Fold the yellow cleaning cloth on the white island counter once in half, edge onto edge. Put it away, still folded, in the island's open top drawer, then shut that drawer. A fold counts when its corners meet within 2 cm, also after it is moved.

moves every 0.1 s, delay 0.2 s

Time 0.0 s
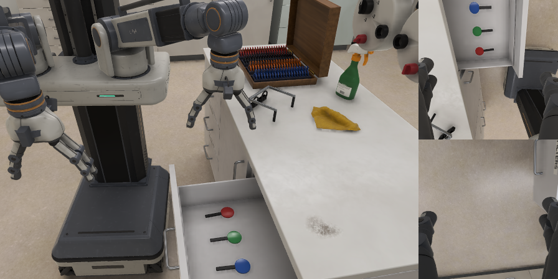C537 R423606366501600500600499504126t500425646i512574647m488574647e411551387 L508602406500600500400500497126t500575645i512426647m488426647e494549426

R499499501 L499499501
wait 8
L500498501t500499500i500501500m500501500
L504499506499499500500t500491500i500509500m500509500
L509501512498498499500t500488500i500512500m500512500
L516504521496497498500t500489500i500511500m500511500
L522506529495495498500t500491500i500511500m500511500
L528507536494494498500t500493500i500511500m500511500
L532508540494493498500t500494500i500511500m500511500
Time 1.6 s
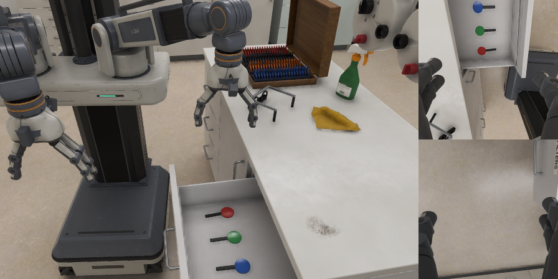C537 R423606366501600500600499504126t500425646i512574647m488574647e411551387 L513604412502600496400501494108t500563646i512438647m488438647e497550435

L533509542494493497500t500494500i500504500m500504500
L533510542493493497500t500494500i500504500m500504500
L533510542493493497500t500493500i500504500m500504500
L533509542494493497500t500497500i500507500m500507500
L533509541494493497500t500501500i500502500m500502500
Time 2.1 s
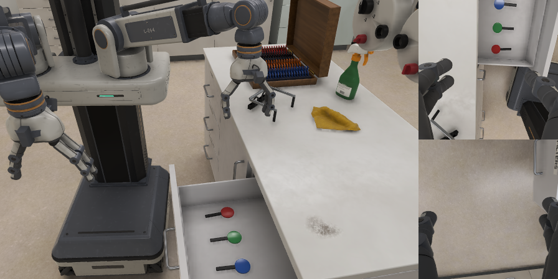C537 R423606366501600500600499504126t500425646i512574647m488574647e411551387 L528608430505599486402503483089t500555646i512448647m488448647e505555452

L533509541494493497500t500498500
L533509541493493497500t500491500i500507500m500507500
L533509541493493497500t500497500i500499500m500499500
L533510542493493497500t500494500i500504500m500504500
L533510542494493497500t500503500i500496500m500496500
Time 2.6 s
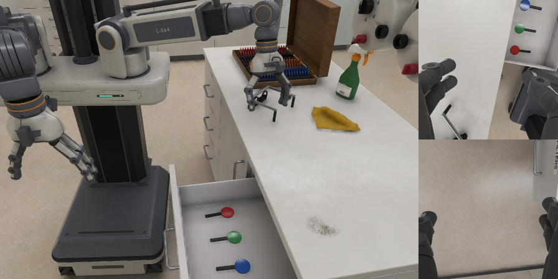C537 R423606366501600500600499504126t500425646i512574647m488574647e411551387 L546613450512596475405504470079t500550646i512453647m488453647e516560473

L533510541494493497500
L533509541494493497500
L533509541494493497500
L532509541494493497500
L532510541493493497500
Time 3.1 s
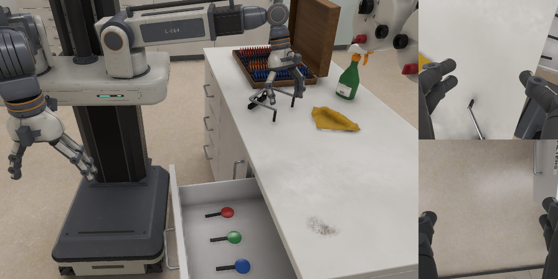C537 R423606366501600500600499504126t500425646i512574647m488574647e411551387 L566619472520592465410504457079t500549646i512452647m488452647e530567498

L533509541493492497500
L533510541493492497500
L533509540494493497500
L534510537494493497500
L537509532494493497500
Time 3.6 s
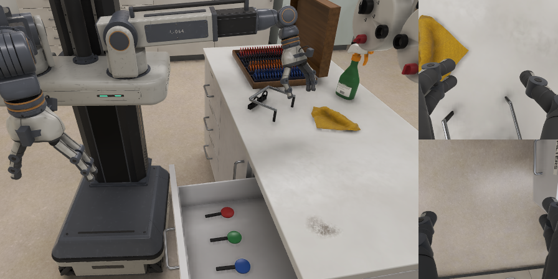C537 R423606366501600500600499504126t500425646i512574647m488574647e411551387 L584625493529586457416501446080t500549646i512452647m488452647e542575518

L541509523
L545507514499498499500
L544507506
L540506502
L531503500
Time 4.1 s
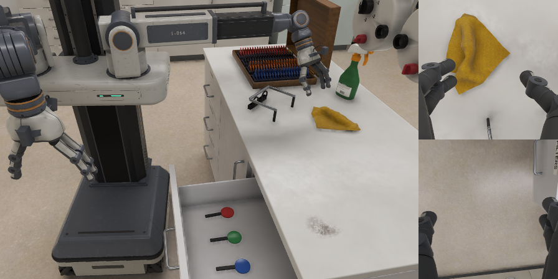C537 R423606366501600500600499504126t500425646i512574647m488574647e411551387 L605630505534582454420500440080t500549646i512452647m488452647e561580529

L520501499
L509500500
L502499500
hold
hold
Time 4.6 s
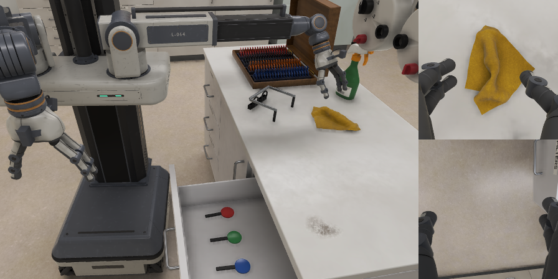C537 R423606366501600500600499504126t500425646i512574647m488574647e411551387 L617632505535582454420500439080t500549646i512452647m488452647e571582529

hold
hold
L498497501
L498496501
hold
hold
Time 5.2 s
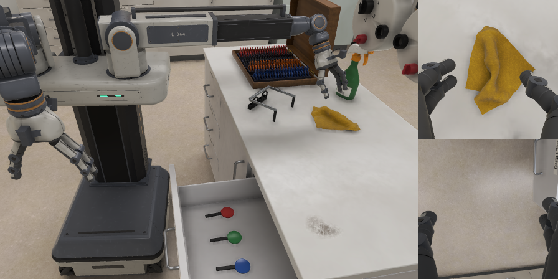C537 R423606366501600500600499504126t500425646i512574647m488574647e411551387 L617632505535582454420500439080t500549646i512452647m488452647e570581529

hold
L499505498501498500500t500492500i500507500m500507500
L497512496504496501500t500488500i500511500m500511500
L496522493507493502500i500511500m500511500
L495529491510490503500t500497499i500503499m500503499
L495532490511489503500t500486497i500511498m500511498
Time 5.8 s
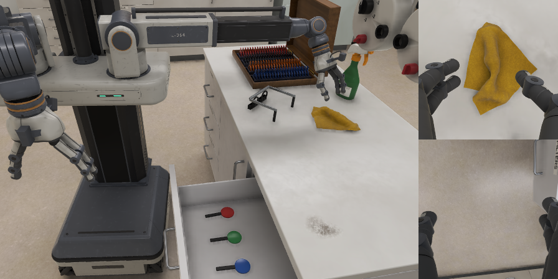C537 R423606366501600500600499504126t500425646i512574647m488574647e411551387 L616636504536585460424502435062t500539646i512461647m488461647e569584525

L496530491510490503500t500497499i500503499m500503499
L499525493506493502500t500487498i500510499m500510499
L503519495t500504501i500498501m500498501
L504515497
L504511497t500507501
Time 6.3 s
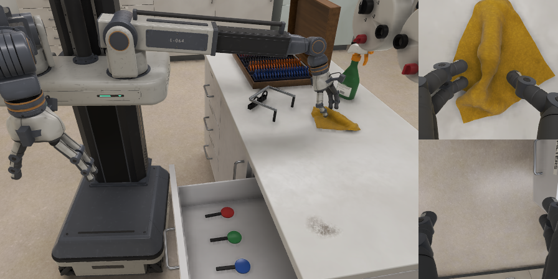C537 R424606366501600500600499504126t500425646i512574647m488574647e411551387 L615651500537590477433508426043t500529644i512469646m488469646e568594513

L502506497
hold
R500499500 Lt500502501
Lt500503501
hold
Lt500504501
hold
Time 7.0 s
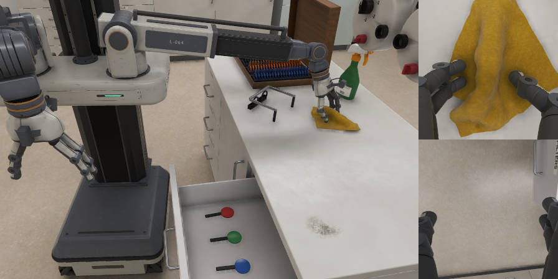C537 R423606366501600500600499504126t500425646i512574647m488574647e411551387 L617654499536590476433508426053t500535645i512465647m488465647e569596512

hold
L500502499t500505501
L500502499500500500500
hold
Lt500505501
hold
Lt500505501
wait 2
L500503499500501501500t500508501i500497500m500497500
Lt500509501m500496500
L499502499499500501500t500512500i500495500m500493500
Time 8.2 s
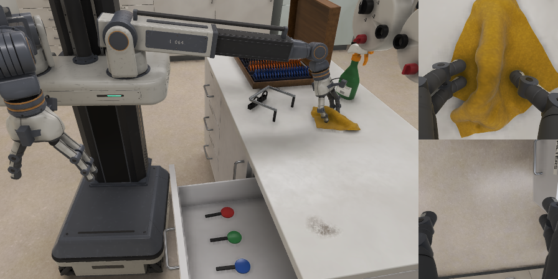C537 R423606366501600500600499504126t500425646i512574647m488574647e411551387 L617654499536590476433507426054t500536646i512465647m488465646e570596513

Lt500512500m500492500
L499503500t500513499i500495500m500490500
Li500496500m500490501
Lt500509499i500494500m500488501
L499502500499500501500t500506500m500488501
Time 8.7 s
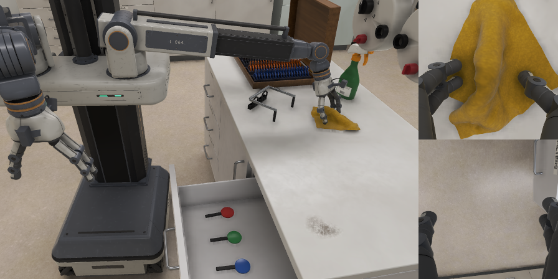C537 R423606366501600500600499504126t500425646i512574647m488574647e411551387 L617654499535590475433506426074t500549645i512459647m488459646e571596513

Lt500504500i500494500m500485500
L500503501t500497501m500486500
Lt500498500i500494500m500485499
Li500496500
L500502501499500501500t500501500i500495500m500490499
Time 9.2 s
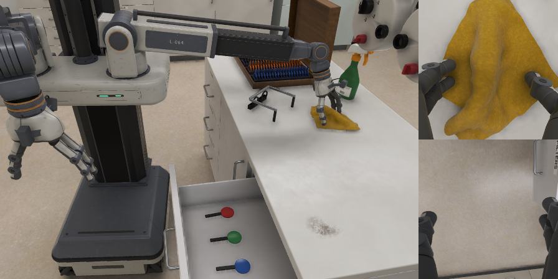C537 R423606366501600500600499504126t500425646i512574647m488574647e411551387 L617654499535590475433505426089t500554645i512452647m488446646e571596513

L500502501
Lt500503501i500494500m500494500
Lt500503501i500496500m500497500
L499503500t500506501i500494500m500497501
L499503500500500500500t500506500m500504501
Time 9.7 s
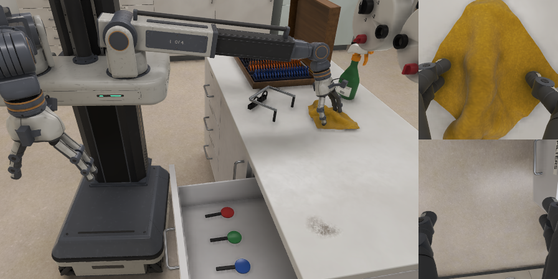C537 R423606366501600500600499504126t500425646i512574647m488574647e411551387 L617655499534590474433503426100t500556645i512445647m488435645e572597514

Lt500509500i500494500m500503501
L499503499500500500500t500509499m500505501
Lt500510498i500495500m500502501
Lt500508498
Lt500506499m500503502
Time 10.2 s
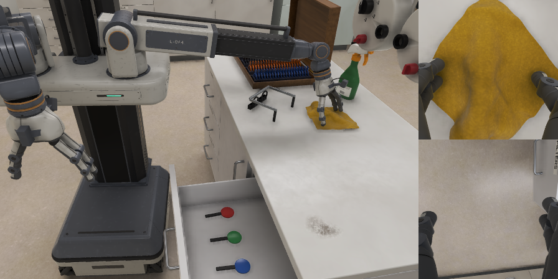C537 R423606366501600500600499504126t500425646i512574647m488574647e411551387 L617655499534590474433503426112t500565646i512439647m488434646e572597514

Lm500504502
Lt500501500
Lt500499501m500505502
Lt500497501m500504501
L498503499t500491502i500503500m500505501
L497504496500501500500
L494504492501500499500t500491502
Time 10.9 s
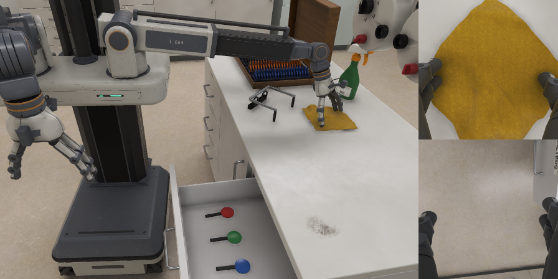C537 R423606366501600500600499504126t500425646i512574647m488574647e411551387 L617655499534590474433504426120t500572644i512436647m488433646e571597513

L492504489t500492502m500506502
L489505484
L486506479t500503500i500497500m500498500
L483506476502499499500t500506499
L481506474t500509499m500497499
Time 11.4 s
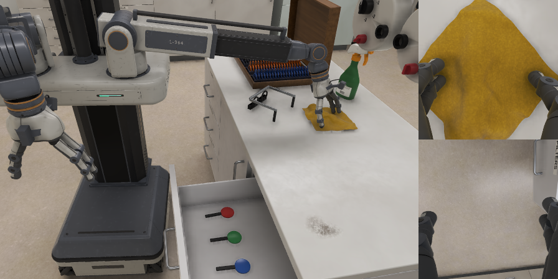C537 R423606366501600500600499504126t500425646i512574647m488574647e411551387 L613654493534590474433504426104t500559647i512439647m488437647e567596509

L480506473t500509498
L480505473t500508498
L479505472502499499500t500507499
L479504472t500505499m500502500
L479504472
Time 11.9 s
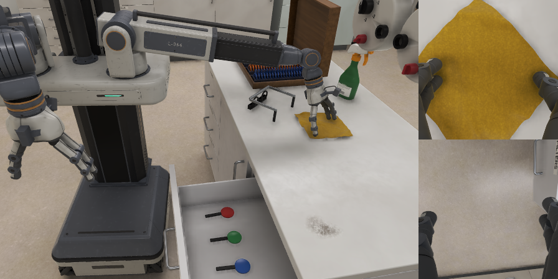C537 R423606366501600500600499504126t500425646i512574647m488574647e411551387 L605655482534590474434504425115t500567645i512436647m488433646e560596500

L480504473502499499500t500502500
L480504473t500501500m500502501
L480504473t500500501m500502501
L480504473t500499500m500502501
L480504473502499499500t500499500
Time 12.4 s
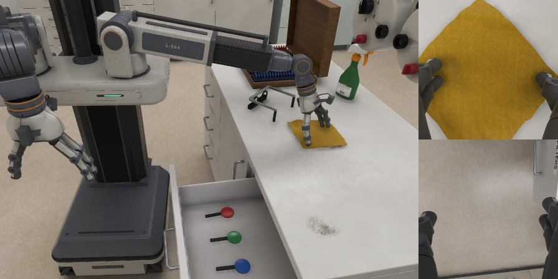C537 R423606366501600500600499504126t500425646i512574647m488574647e411551387 L595655469535590475436504424117t500569645i512436647m488434646e550596489

L479505472m500502501
L479504473m500503500
L480505473502500499500t500501500
L480505473502499499500
L480505473t500502500m500501500
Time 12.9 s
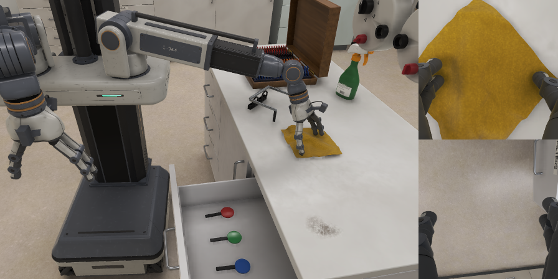C537 R423606366501600500600499504126t500425646i512574647m488574647e411551387 L586654457535590476437504423112t500565645i512436647m488436647e541596479

L479505473
L479505472502500499500t500503500m500500501
L479505473502499499500t500503500
L480505473t500504500m500500501
L480505473
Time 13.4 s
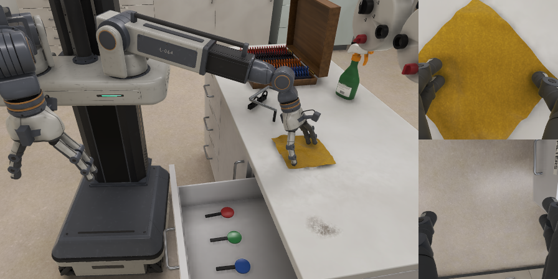C537 R423606366501600500600499504126t500425646i512574647m488574647e411551387 L576654444536590476438504422111t500564646i512436647m488436647e532596468

L480505474m500501500
L481505476502499499500
L484505479
L486505482
L489504485
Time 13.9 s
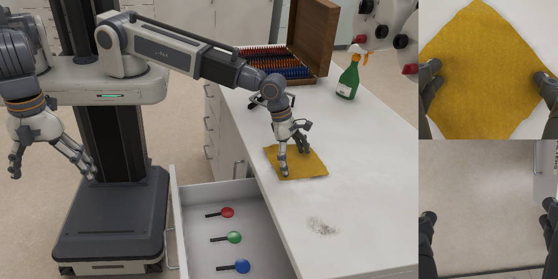C537 R423606366501600500600499504126t500425646i512574647m488574647e411551387 L567655431536590476439503421113t500566646i512436647m488435647e523596457

L491504489m500502500
L494504493
Lt500502499
hold
hold
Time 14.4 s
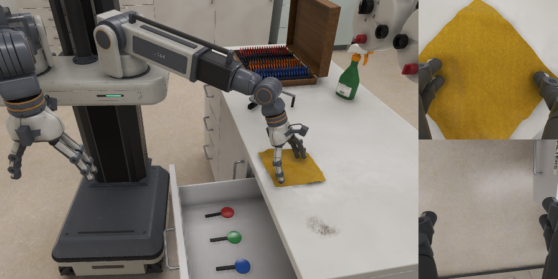C537 R423606366501600500600499504126t500425646i512574647m488574647e411551387 L564655426536590476439504421113t500566645i512436647m488436646e520596453

L496504499502500500500
L493504498
L489504498502501500500t500502500
L486504498
L483503498501502499500t500501500m500502501
L482503498
